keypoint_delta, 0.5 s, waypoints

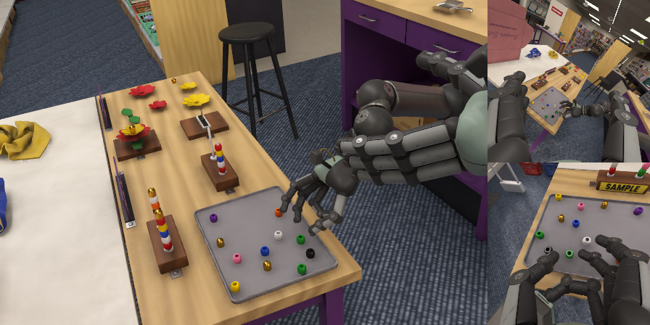R 53 615 731, -65 66 -39, -54 -3 84, 30, tips 0 -25 145, 23 49 147, 0 23 147, -23 -22 98. L 134 235 448, -63 15 76, 66 -41 63, 126, tips 0 76 145, 23 -74 147, 0 -74 147, -23 -74 147. Base. Camera 668, -7 53 85, 99 12 0

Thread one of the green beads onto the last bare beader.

R493515496498499504503500496t500500500i500500500m500500500r500500500 L500500500 B500500500
